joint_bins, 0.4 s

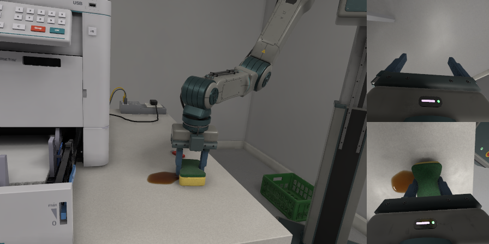R joints 15 17 71 12 -91 -40, 531 -409 22, -8 -6 -99, -58 82 0, 50. L joints 43 0 55 0 -97 0, 724 240 171, 0 0 -100, 0 100 0, 110. Torso joints 883. Camera 1112 -155 315, -87 -43 -25, -46 88 9

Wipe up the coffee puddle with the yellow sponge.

150 137 91 133 141 114 111 128 128 129 128 128 128 255 128
